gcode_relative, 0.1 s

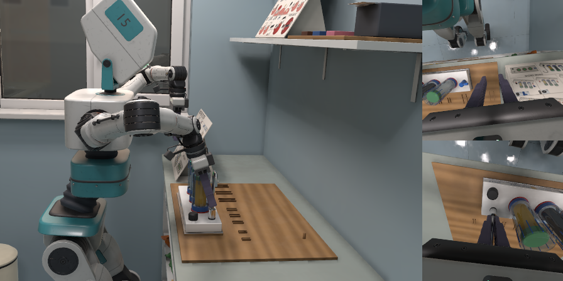R 415 -230 109, 33 2 -95, -3 100 1, 9. L 309 241 220, 0 0 -100, -8 100 0, 35. Base. Camera 252 -1618 619, 11 97 -22, 99 -10 5

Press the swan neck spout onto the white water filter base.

T1 G91 G1 X0.0 Y0.0 Z0.0 A0.2 B-0.1 C0.2 S0.3
